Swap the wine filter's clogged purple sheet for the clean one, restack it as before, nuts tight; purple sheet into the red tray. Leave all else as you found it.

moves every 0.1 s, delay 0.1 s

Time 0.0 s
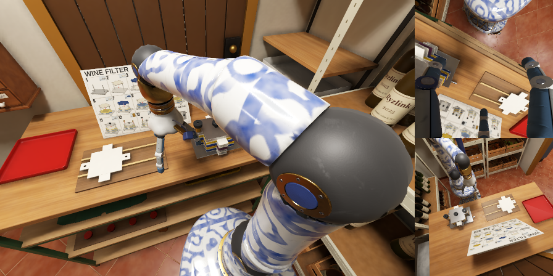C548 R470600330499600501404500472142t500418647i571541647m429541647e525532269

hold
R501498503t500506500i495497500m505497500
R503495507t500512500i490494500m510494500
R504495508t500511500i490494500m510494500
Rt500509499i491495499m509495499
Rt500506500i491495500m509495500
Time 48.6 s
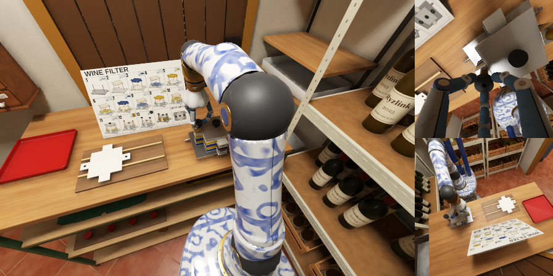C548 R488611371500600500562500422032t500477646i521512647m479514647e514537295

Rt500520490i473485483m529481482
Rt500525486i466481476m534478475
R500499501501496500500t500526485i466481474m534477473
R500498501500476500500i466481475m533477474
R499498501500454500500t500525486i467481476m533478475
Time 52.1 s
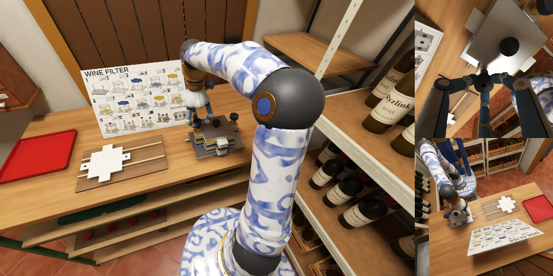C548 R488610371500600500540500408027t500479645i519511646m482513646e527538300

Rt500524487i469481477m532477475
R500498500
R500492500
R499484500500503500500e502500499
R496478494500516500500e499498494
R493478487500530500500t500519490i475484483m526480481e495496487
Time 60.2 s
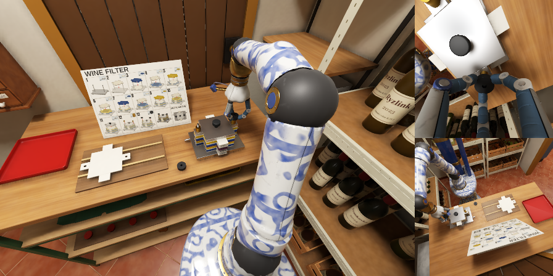C548 R525613382500600501550499586027t500479645i518511645m480509645e535539302

R501499501499439500500
R500499501500440500500
R500499501500440501500
R500499501500439501500t500528483m537485472
R500499501500439500500e511503502
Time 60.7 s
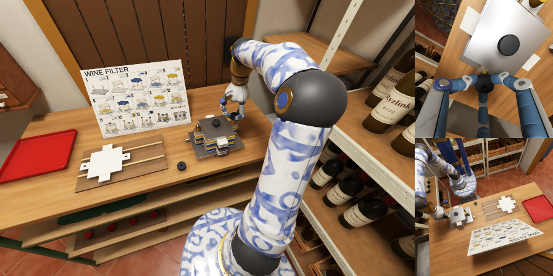C548 R525613383500600500447500585027t500479645i519511645m481509645e538540303

R500499501500440500500
R500499501500440500500
R499499501500440500500
R499499501500440500500
R500499501500440500500e514505504
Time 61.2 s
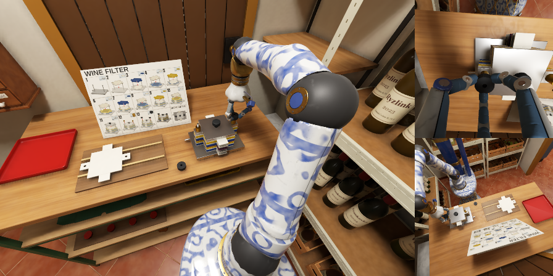C548 R526613383500600500400500505027t500479645i519511645m481510645e543541304

R500499500500440501500
R500499500500440501500
R499499500500439500500
R499499500500440500500
R500499500500440500500
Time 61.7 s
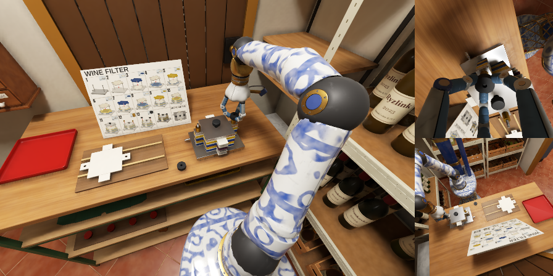C548 R525613383500600500458500409027t500479644i520511645m481510645e551545306

R500499500500451500500e516508505
R500499500500474500500
hold
R500499500500499500500
hold
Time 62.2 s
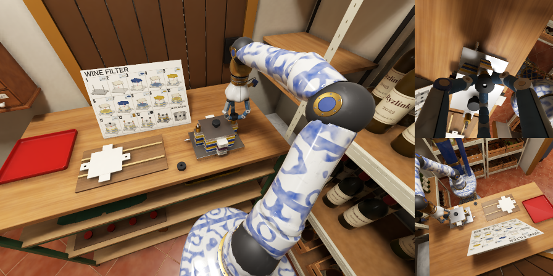C548 R525613383500600500513500401027t500480644i519511645m481510645e555547308

hold
R501499500500502500500t500516492i479487488m523490487
R501499500500507500500t500501499i498499499m503499499
R501499500500527500500t500499500i500501500m499500500
R501499500501547500500t500499500i501501500m499500500
R500500500501558500500t500499500i501501500m499500500
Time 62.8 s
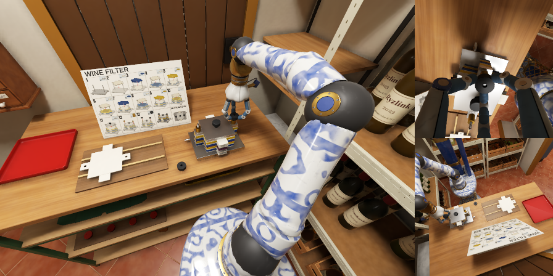C548 R525613383500600500488500401031t500477645i521512645m479512645e552545306

R500500499500560500500t500499500
R500500500500560500500
R500499500500559500500m500499499
R500499499500560499500
R500500499500560499500
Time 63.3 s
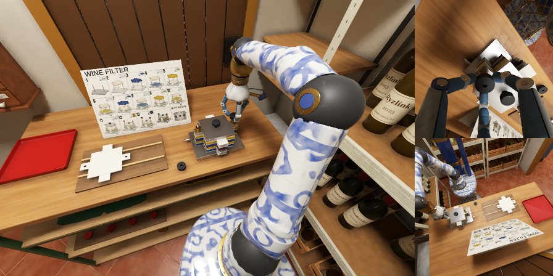C548 R525612383500600500407500463034t500476645i523513645m479512645e544542304

R500500500500559500500e492498498
R501500500500560500500
R500500500500560500500t500501499
R499500500500560499500
R500499499500559500500
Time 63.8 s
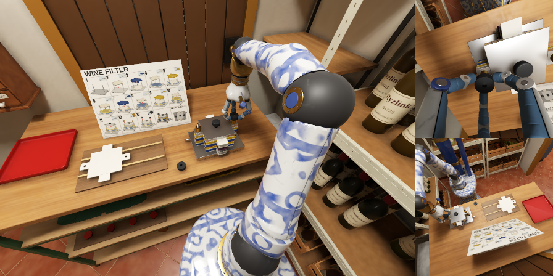C548 R525612383500600500423500564034t500476645i523513645m478512645e539540303

R500499499500559500500t500501500
R499500500500560500500
R499500501500560499500
R500500500500560499500
R499499500500560500500e496499499
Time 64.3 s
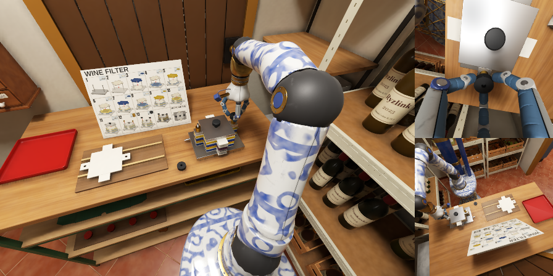C548 R525612383500600500519500598034t500475645i522513645m478512645e534539302

R500500500500560500500
R500500500500560500500
R499500500500560499500
R500500501500559499500
R500500501500559499500
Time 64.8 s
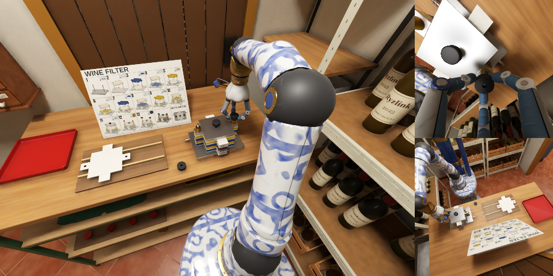C548 R525612383500600500595500530034t500476645i522513645m478512645e532539303

R500499500501560500500t500496502i500500501m497502502
R500499500501560500500i498499501
R501500500500559499500e498500500
R500500500500559499500t500505499i494497498m507496498
R500500501500556500500t500519492i478488488m524487488
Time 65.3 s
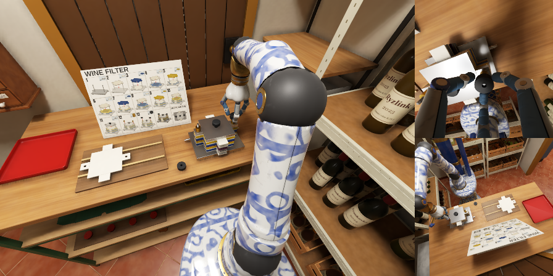C548 R525613383500600500572500431037t500473647i521512646m476514647e529539302

R500499500500536500500t500530484i467481475m536480475
R500499500500514500500t500529483i464481472m535479473
Rt500526485i465483474m532479475
Rt500524487i466485476m531479477
Ri466485477m530479478
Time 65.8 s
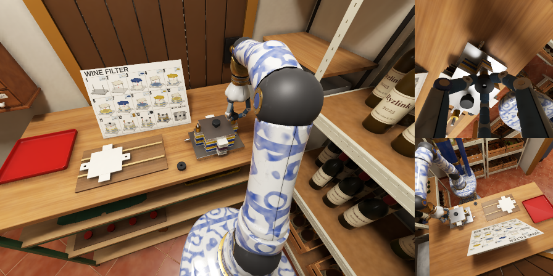C548 R525613383500600500537500407027t500479644i519509645m481512645e528539302

Rt500523487i467486477m530480478
Rt500523488i467486478m529480479
R500497500t500522488i467487478
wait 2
R499497499500476500500
R499497499500452500500i468487479
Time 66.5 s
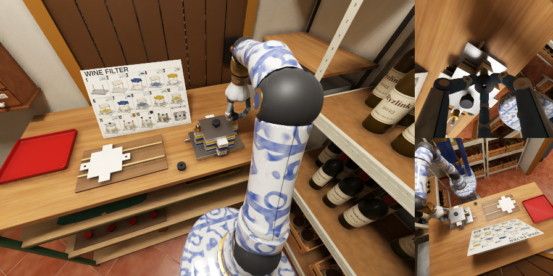C548 R525613383500600500539500408027t500479644i519509645m481512645e528539302

R499497499500441500500
R499497499500441500500
R500497499500440501500
R500497499500440501500
R500497499500440500500
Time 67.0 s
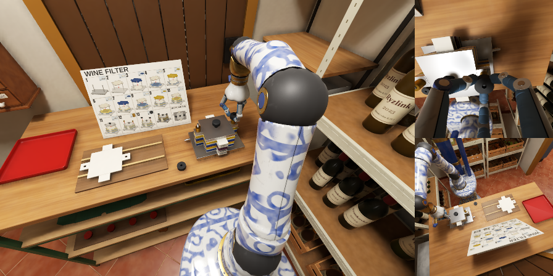C548 R525613383500600500599500488027t500479645i518510645m480511645e531539302

R500497499500439500500t500522489i469487480m530482479e509500499
R501497499500440501500
R501497499500440501500t500521489i470487480m530483480
R501497499500440501500i470488481
R501497499500440500500t500521489i471489481m529484481
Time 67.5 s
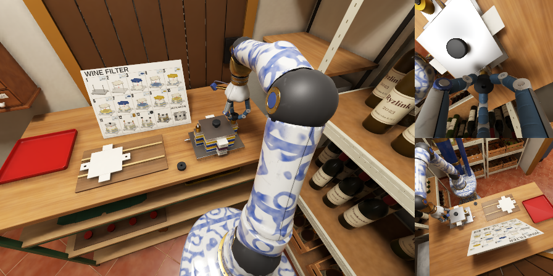C548 R525613383500600500557500582027t500479645i518510645m479511645e534539302

R501497500500440500500t500520490i471489482
R502497500500440501500i472489482m528485482
R502497500500439501500
R502498501500440500500e511503502
R501497501500440500500i472490483
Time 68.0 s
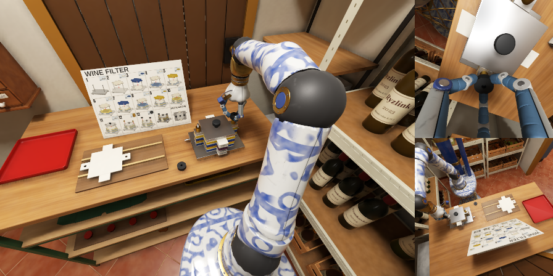C548 R525612382500600500455500589027t500479645i518510645m480511645e538540302

R501497502500440501500t500519490
R501498502500439501500m528485482
R501498502500440500500
R500498502500440500500
R500498502500440500500e514505504
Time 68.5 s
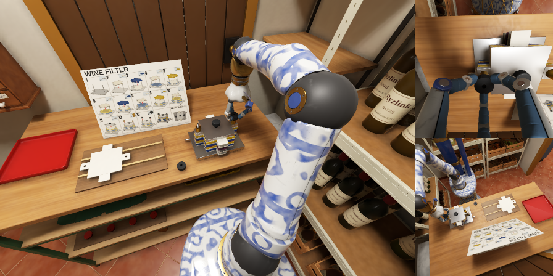C548 R526612382500600500401500513028t500479645i518510645m480511645e542541303

R499498502500440501500
R499498502500440501500
R499498501500439500500
R498498501500439500500t500514493i478490487m522488487
R498498501500440500500t500505498i492497497m508496497
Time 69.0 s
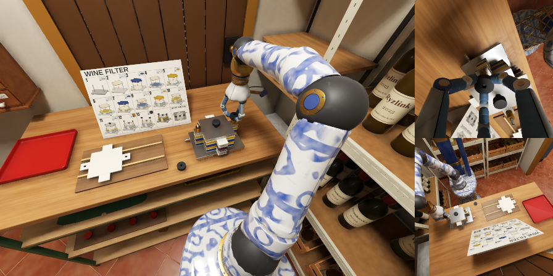C548 R526612383500600500451500413028t500479645i518511645m480511645e550544305

R498498501500448500500t500499500i501500500m500501500e515509506
R498498500500488500500i501501500m499500500
R499498500500531500500t500498500i501501500m499500500
R499499499500555500500t500498500i501501500m498500500
R500500499500560500500t500498500i499501499
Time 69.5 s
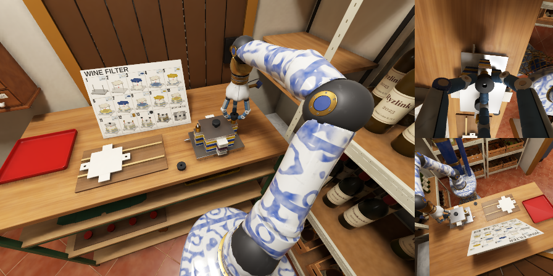C548 R525611383500600500471500404033t500477645i523511646m478513646e550544305

R500500500500560500500t500499500
R500500500500560500500
R500500500500560500500m501500500
R500499499500560500500
R500499499500560499500e492497498
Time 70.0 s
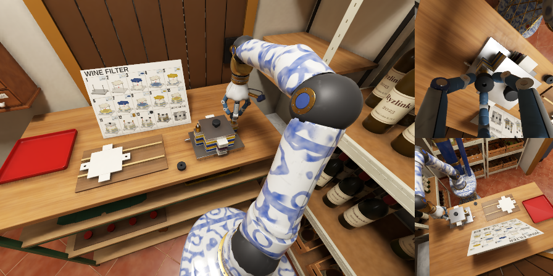C548 R525612383500600500402500481035t500475645i522513645m477513646e543541303

R500500500500560499500
R500500500500560500500
R500500500500560500500
R500499499500560500500i501500500m499500500
R500500500500560500500
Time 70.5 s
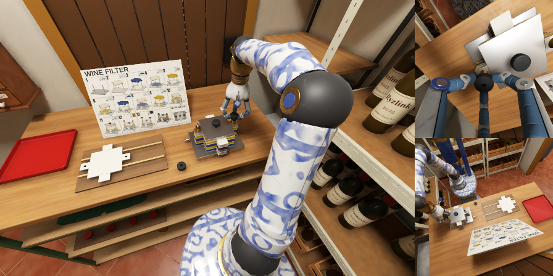C548 R525612383500600500437500578035t500475645i522512645m478513646e538540303

R500500500500560500500
R500500500500560499500t500499500i501501500
R499499500500560499500t500498501i502501501m499501500
R499499500500560500500
R500500500500560500500t500498501i501501501
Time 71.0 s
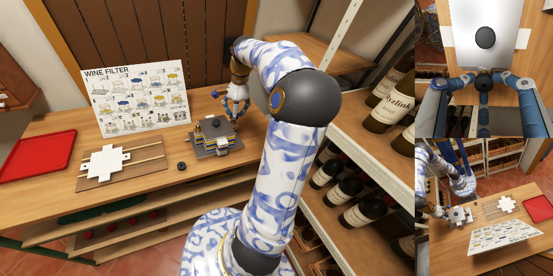C548 R525612383500600500538500592037t500474646i523513646m477514646e534539302

R500500500500560500500i501501500m499501500e497500500
R499500500500560499500t500498500i501501500
R501500500500560499500
R500500500500560499500t500499500
R500499500501560500500t500502500i498499500m501499500
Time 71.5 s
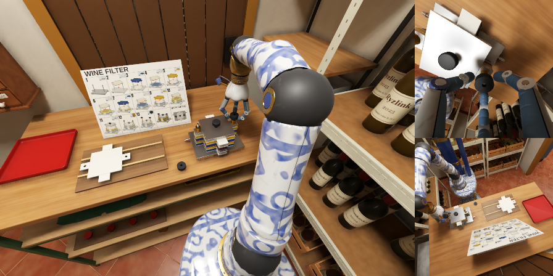C548 R525612383500600500599500510041t500471646i525514646m475515646e531539302

R500499500501560500500t500504500i496498500m503498500
R500499501500560499500
R500500501500560499500t500504500i496498500m503498500
R500500500500556500500m503498500
R500500499500536500500t500507498i491495496m509495497
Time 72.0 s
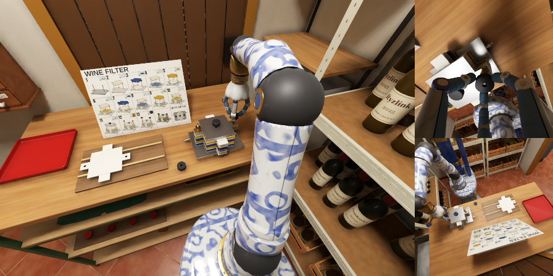C548 R525612383500600500556500417034t500476646i522512646m478513646e528539302

R500500500500514500500t500516493i478488488m521487489
R500500501t500518491i476486485m523486486
R500499501500500500500t500511494i483490491m515489491
Rt500512494i482489490m516488490
R500499501500496500500t500515493i479487488m520486488
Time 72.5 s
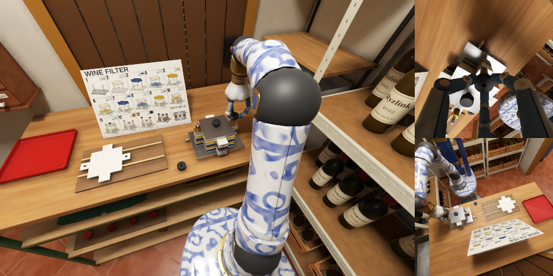C548 R525612383500600500537500407028t500479645i519511645m481513645e527539302

R500499500500476500500t500519490i475485484m524484484e506500500
R499499500500454500500t500520490i474484483m525483483
R499499500500442501500
R499499500500440501500m526485484
R499499500500440501500
